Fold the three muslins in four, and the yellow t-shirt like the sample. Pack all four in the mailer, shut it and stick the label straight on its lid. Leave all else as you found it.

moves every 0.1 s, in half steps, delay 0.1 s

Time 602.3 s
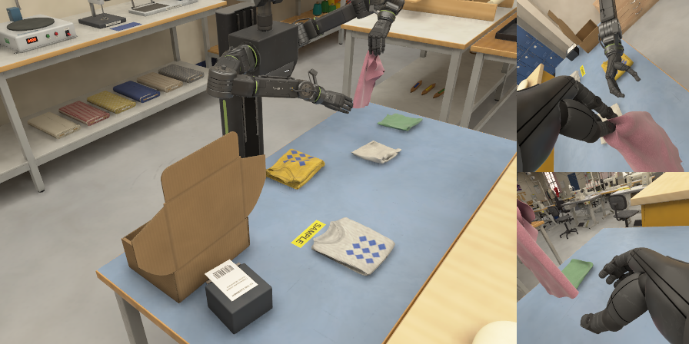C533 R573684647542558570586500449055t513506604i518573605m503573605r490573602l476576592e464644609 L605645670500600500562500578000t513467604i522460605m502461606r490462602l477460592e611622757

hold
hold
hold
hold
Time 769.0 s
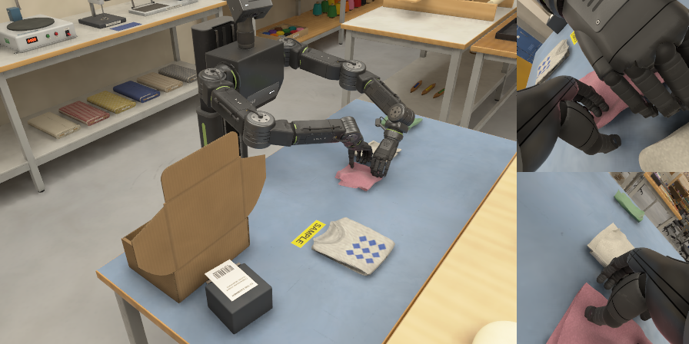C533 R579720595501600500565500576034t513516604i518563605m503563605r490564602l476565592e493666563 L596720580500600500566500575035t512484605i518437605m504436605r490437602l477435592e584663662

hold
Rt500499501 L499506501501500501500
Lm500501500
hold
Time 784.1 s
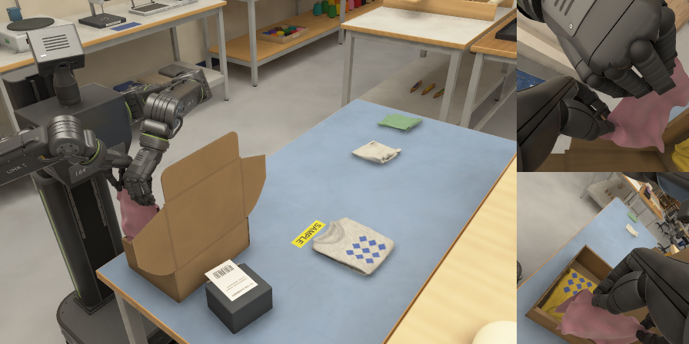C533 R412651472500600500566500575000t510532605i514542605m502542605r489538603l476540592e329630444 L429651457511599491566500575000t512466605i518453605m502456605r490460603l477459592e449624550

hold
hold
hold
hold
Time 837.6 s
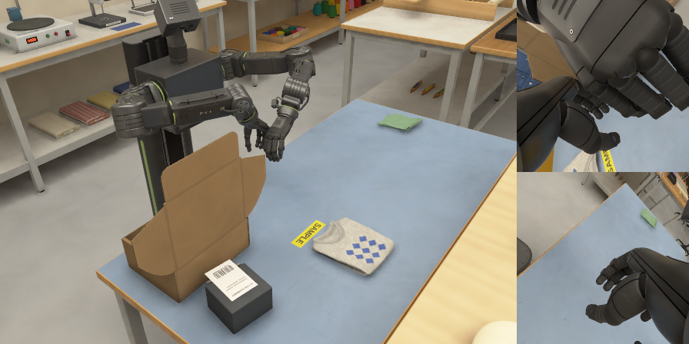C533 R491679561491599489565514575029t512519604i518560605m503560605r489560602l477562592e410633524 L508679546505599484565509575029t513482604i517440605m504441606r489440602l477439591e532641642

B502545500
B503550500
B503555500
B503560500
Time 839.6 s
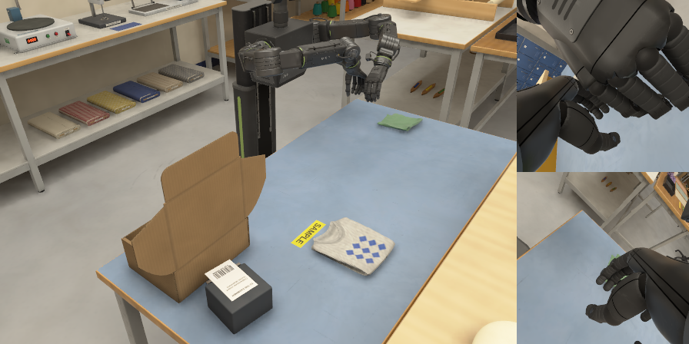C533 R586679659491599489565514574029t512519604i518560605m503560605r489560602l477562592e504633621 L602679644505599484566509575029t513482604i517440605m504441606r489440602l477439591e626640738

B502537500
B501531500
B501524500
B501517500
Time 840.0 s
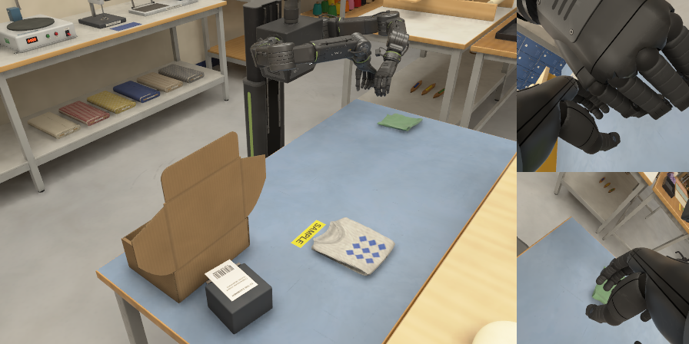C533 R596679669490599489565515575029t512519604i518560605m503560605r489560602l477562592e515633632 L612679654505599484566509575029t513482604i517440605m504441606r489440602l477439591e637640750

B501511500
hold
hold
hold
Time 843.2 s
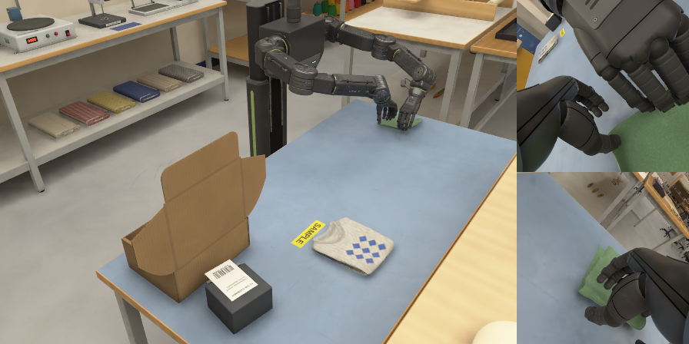C533 R620715667500600500565500576035t512516604i518563605m503563605r489564602l477565592e535656638 L638715653500600500566500575035t513484604i517437605m504437606r489437602l477435591e632663738

R501516501 L501516504
R500510503 L500510506
L498504504
R499500501
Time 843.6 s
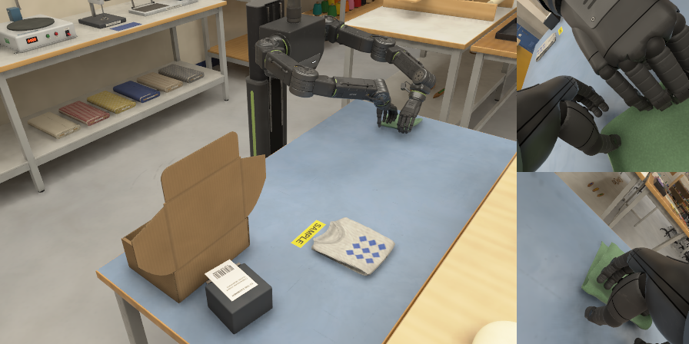C533 R620718667500600500565500576035t512516604i518563605m503563605r489564602l477565592e535658638 L638718653500600500566500575035t513484604i517437605m504437606r489437602l477435591e631665738

hold
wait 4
L496496504
Le499494496
L498498504
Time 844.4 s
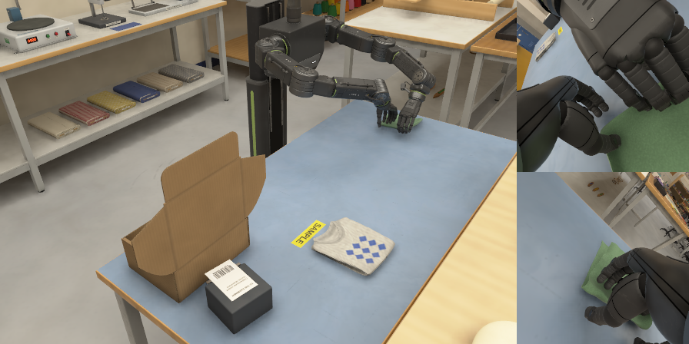C533 R620718667500600500565500576035t512516604i518563605m503563605r489564602l477565592e535658638 L638718653500600500566500575035t513484604i517437605m504437606r489437602l477435591e632665738

hold
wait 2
R500500503 L497500503
R500504503 L497502503
R499506501 L498506504
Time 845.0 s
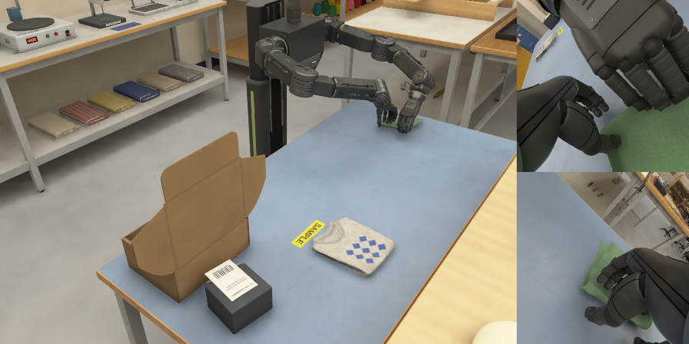C533 R620718667500600500565500576035t512516604i518563605m503563605r489564602l477565592e535658638 L638718653500600500566500575035t513484604i517437605m504437606r489437602l477435591e632664738

R499506501 L498506504
R499506501 L498506504
R497506503 L497506503
R497508503 L497506503
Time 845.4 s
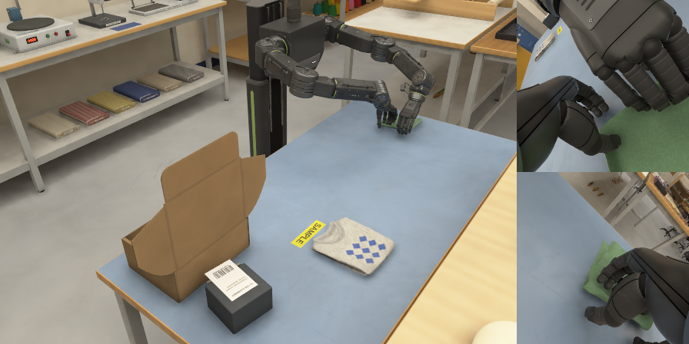C533 R620719667500600500565500576035t512516604i518563605m503563605r489564602l477565592e535659638 L638720653500600500566500575035t513484604i517437605m504437606r489437602l477435591e632665738

R499508501 L497508503
R499508501
Ri500501501m501501501 L500506503
hold
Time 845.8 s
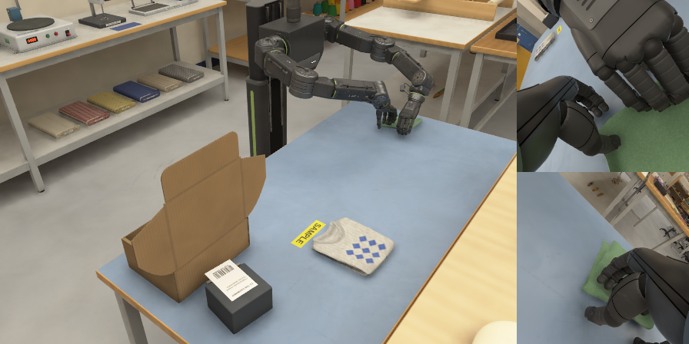C533 R620720667501600500566499576034t512516604i518563605m503562605r489564602l477565592e535660638 L638720653500600500566500575035t512484604i517437605m504437606r489437602l477435591e631665738

hold
Rm500502501 Lt501501501
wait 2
R500508503t500505500i500495500m500496500r500495500l500494500 Lt501495500i500505500m500506500r500505500l500506500
R501508504m500495500 L501506504500500500500
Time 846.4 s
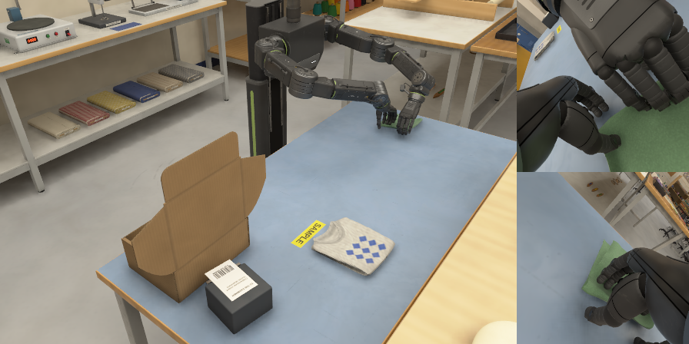C533 R620720667501600501566499575034t512516604i518563605m503563605r489564602l477565592e535660638 L638720653501600500566499575035t512484605i517437605m504437606r489437602l477435591e631665738

R503506506t500505500i500495500r500495500l500495500 L504506507t500495500i500505500m500506500r500506500l500506500
R503506506t500504500i500495500m500495500r500495500l500495500 L503506509t500495500i500505500m500506500r500506500l500505500
R503506506t500504500i500495500m500496500r500496500l500495500 L503504509t500495500i500505500m500506500r500506500l500505500
R503506506t500504500i500495500m500496500r500495500l500495500 L503504509t500496500i500505500m500506500r500506500l500505500
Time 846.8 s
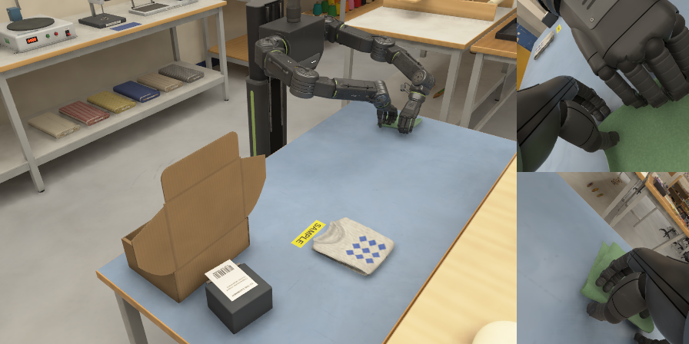C533 R621720668501600501565499576022t512522604i517557605m503557605r489557602l477558592e536660639 L639720654501600500566499575022t512479605i517444605m504445606r489445602l476443592e632665738

R503506506t500504500i500495500m500496500r500495500l500495500 L504504507t501495500i500505500m500506500r500506500l500505500
R503506506500500500500t500504500i500495500m500496500r500495500l500495500 L504506507t501495500i500506500m500506500r500506500l500505500
R503506506t500504500i500495500m500496500r500495500l500495500 L504504507t500495500i500506500m500506499r500506500l501505500
R503506506t500505500i500495500m500496500r500495500l500495500 L503506509t500495500i500506500m500506499r500506500l501505500
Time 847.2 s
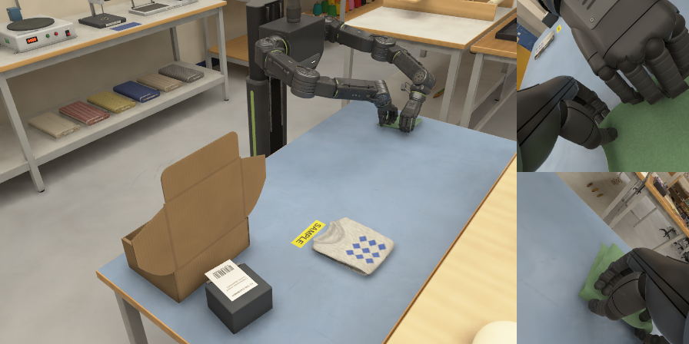C533 R622720669501600501566499576012t513527605i517551605m503551605r489551602l476551592e537660639 L640720655501600500566499575010t512474604i517451606m504453606r489452603l476449592e633665740

R503506506t500505500i500495500m500496501r500495500l500495500 L503506509t500495500i500506500m500506500r500506500l500505500
R504506507t500506500i500495500m500496501r500495500l501495500 L504506507t500495500i500507499m500506499r500506499l500505500
Rt500507499i500494500m500495500r500495500l501495500 L504506507t500494500i500508498m500507499r500505499l500505500
R503506503t501506499i500494499m500494499r500495500l500495500 Lt501496499i500506498m500503498l500505500
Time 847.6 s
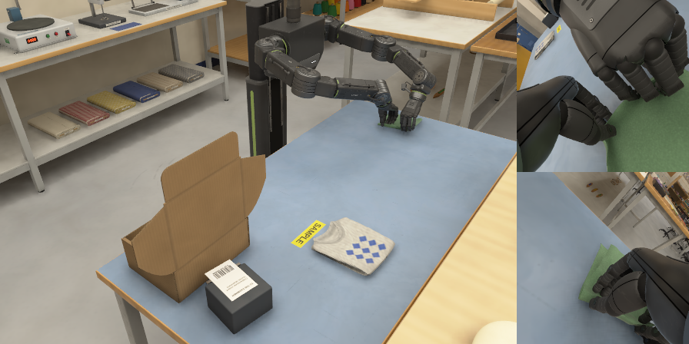C533 R623719670501600501566499576006t511528606i517546606m503547606r489544602l477545592e538660639 L640720656501600500566499575003t512471605i518455606m503456607r489460602l477456592e633665741

Rt501503499i500493499m500494500r500495500l500496500 Lt501489496i500508497m500505497
Ri500494498m500495500r500496500 Lt502481493i499512495m501508496
R499506501t502503499 Lt503476491i498513494m501509496
Rt502513497m500499499
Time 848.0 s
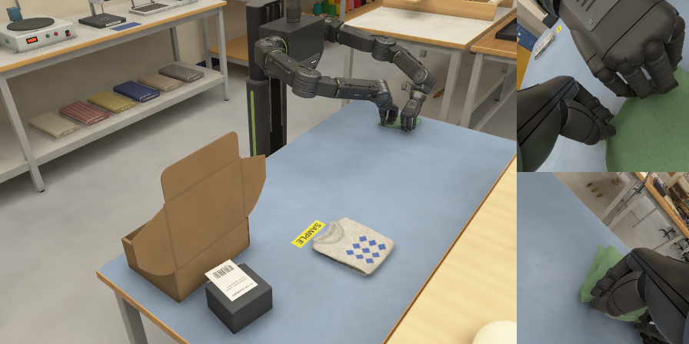C533 R623720670501600501565499576000t511528605i517540604m503542606r489540603l477540592e538660640 L640720656501600500566500575000t512471605i519459605m504457606r489462602l477460592e634665741

Rt503520494i499496498m501497498
Rt504525490i499493496m501496497 L501506504
Ri499491496m501494497 Li494510496m500509496
Rm500494497
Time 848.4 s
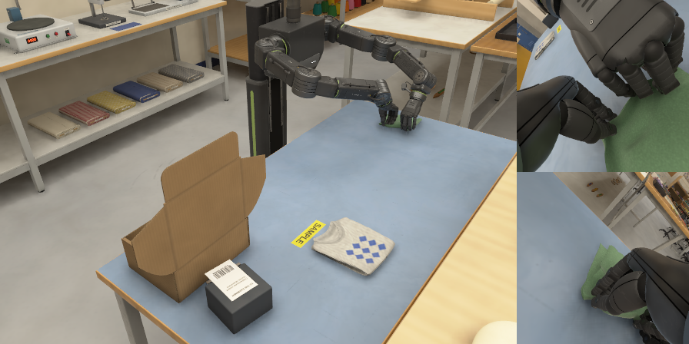C533 R623720670501600500565499576000t510531605i517541605m504543605r489539603l477540592e538660640 L640720656501600500566500575000t513470605i522460605m504457607r489462602l477460592e634665741

Li496512495
Ri500491496 Li501514494m500509496
Rt505522491
hold
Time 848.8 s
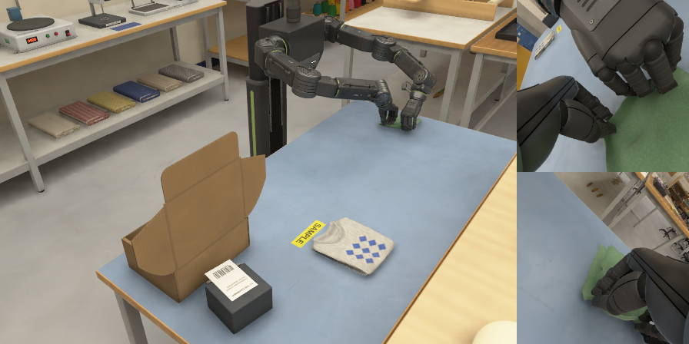C533 R623720670501600500565499576000t510532605i518541605m503543605r489539603l477540592e538660640 L640720656500600500566500575000t513469605i518457606m502458607r489462602l477460592e634665741

R500500503 L503500503
R501494504 L503494503
R501486504 L504488504
R501478507 L503478506
R500474508499502501500 L501472507
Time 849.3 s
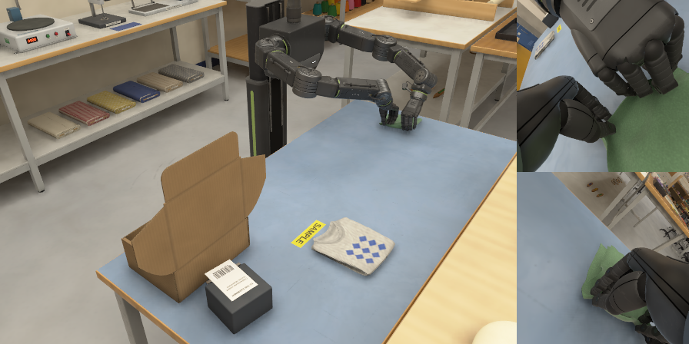C533 R624719670501600501565499576000t510533604i518540605m503543605r489539603l477540592e538660640 L641719656500600500566499575000t513469605i517456606m501459607r489462602l477460592e634665741

R500472508 L501468507
R501470507 L504468507
R503470506 L504468507
R503472506 L504470507
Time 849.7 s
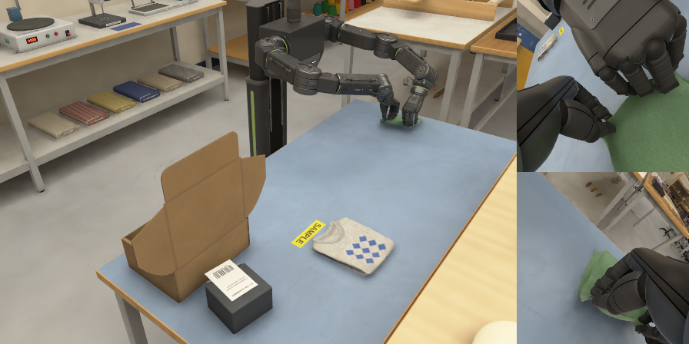C533 R624714671500600500566500575000t510533604i518540605m503543605r489539603l477540592e539657640 L642714657501600500566499575000t513468605i517456606m501459607r489462602l477460592e635662743

R500476506 L503474506
R500478506 L501478504
R500484506500500503500 L501482504
hold
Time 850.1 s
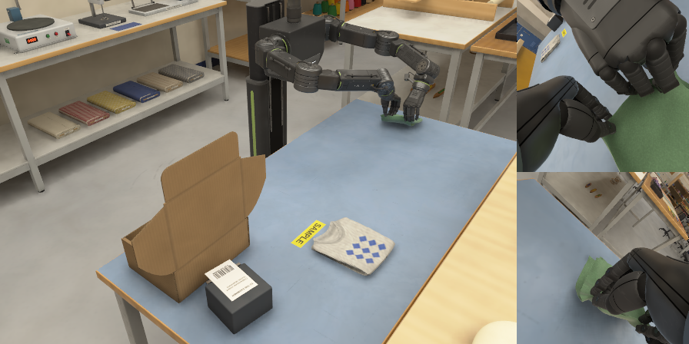C533 R625710671500600500566500575000t510533604i518540605m503543605r489540603l477540592e539655640 L642710658500600500566499575000t513468605i517456606m501459607r489462602l477460592e636660744

hold
R499498501
hold
hold
R497500503
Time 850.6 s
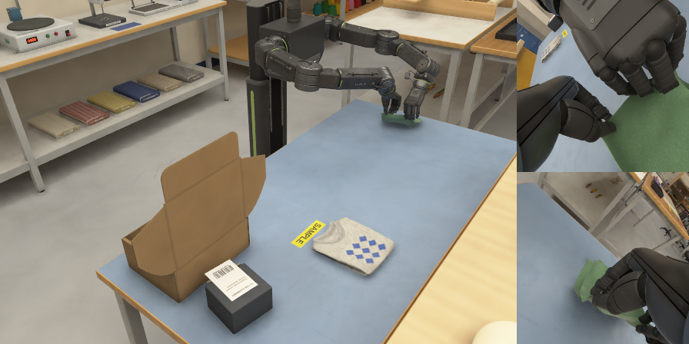C533 R625708672499600500566501575000t510533604i518540605m503543605r489540603l477540592e539654640 L642709658500600500566499575000t514468605i517456606m501459607r489462602l477460592e637659744

R498496504 L500494503
R503486509 L504484507
R505474514501500499500 L507470513
R509460519e512476507 L511456520
R512448524 L512446524
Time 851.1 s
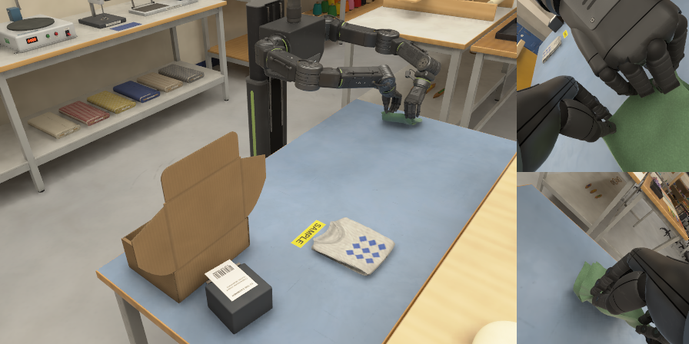C533 R625706673499600500566500575000t510533604i518540605m503543605r489540603l477540592e540653640 L643706659500600500566499575000t514468605i517456606m501460606r489462602l477460592e637658745

R512440527499500499500 L513438529499500501500
R512434530e511482509 L513432529e513464523
R512432533e515468513 L513430532
R510432534e516466515 L510430534
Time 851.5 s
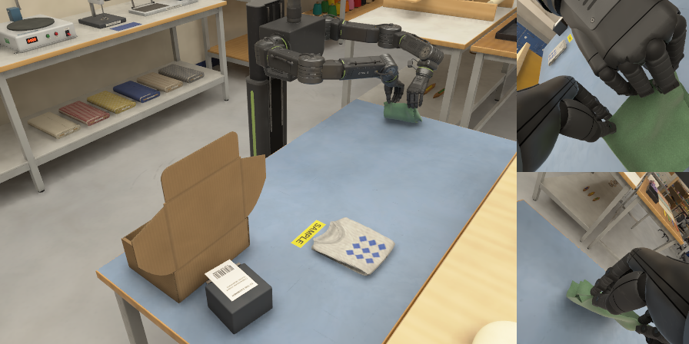C533 R628696677500600500566500575000t510533604i518540605m503543605r489540603l477540592e542648642 L645696663500600500566500576000t514468605i517456606m501460606r489462602l477460592e640653750

R507434537e515460516 L507430537
R503434538e514466515 L504430540
R499434540e511464515 L502432540
R496434539501498499500e508464514 L497432541e509458533
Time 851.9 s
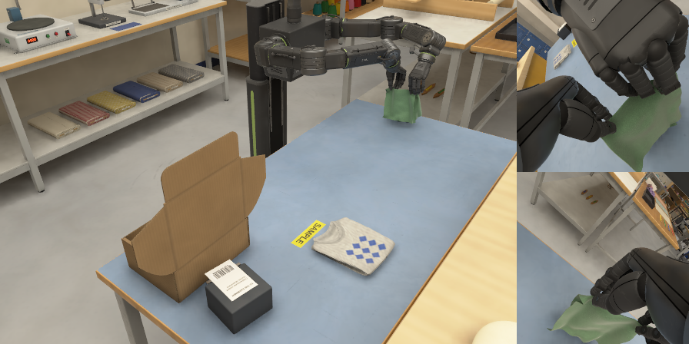C533 R630684683500600500566500575000t510533604i518540605m503543605r489540603l477540592e545641644 L647684669500600500566500575000t514468605i517456606m501460606r489462602l477460592e643647756

R492432538 L493432539499500499500e507454534
R487432536 L489430538497500497500e506456536
R485432533 L485430536495500494500
R482434533 L482432533493500493500
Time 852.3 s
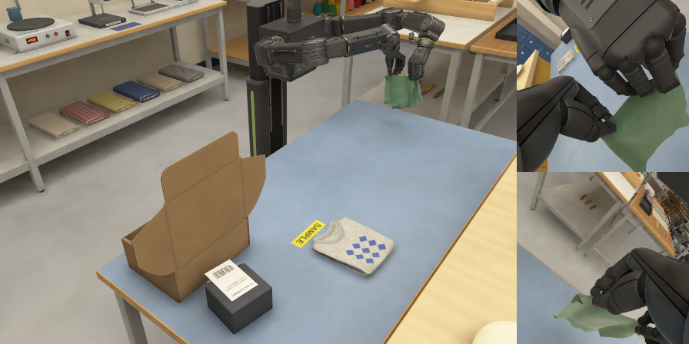C533 R629672690501600500565499576000t510533604i518540605m503543605r489540603l477540592e545633647 L647672676501600499566500576000t514468605i517456606m502460606r489462602l477460592e645639763

R479434533 L479432533493500490500
R478436532 L478434532493500490500
R476440528 L476438530493500493500
R477448525 L479446528495500494500e496472528
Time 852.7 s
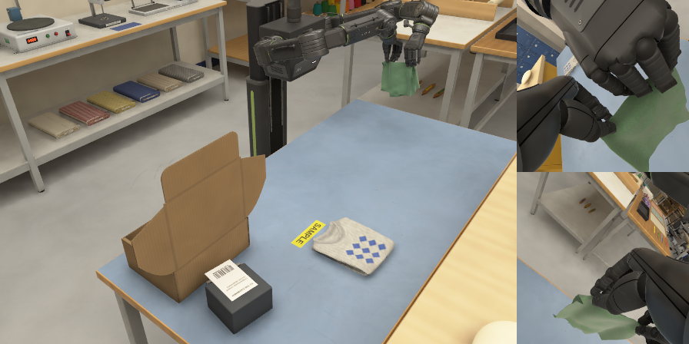C533 R626660695501600500565499576000t510533604i518540605m503543605r489540603l477540592e544627648 L643660681507600494565500576000t514468605i517456606m502460606r489462602l477460592e646633771

R480458519 L482456522496500496500
R484468515 L485468516496500496500
L491480508
hold
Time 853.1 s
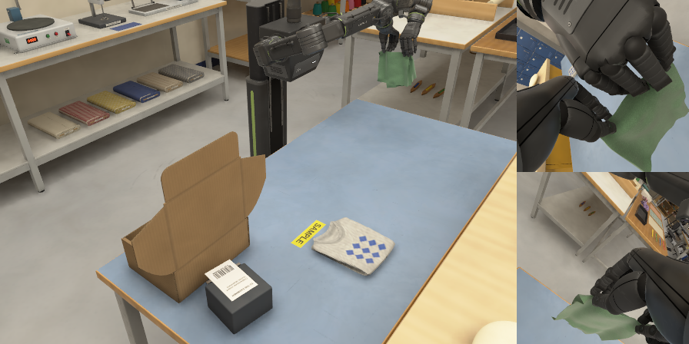C533 R623652699501600500565499576000t510533604i518540605m503543605r489540603l477540592e543623650 L640652685510599491565500576000t514468605i517456606m502460606r489462602l477460592e645629776

hold
hold
hold
hold
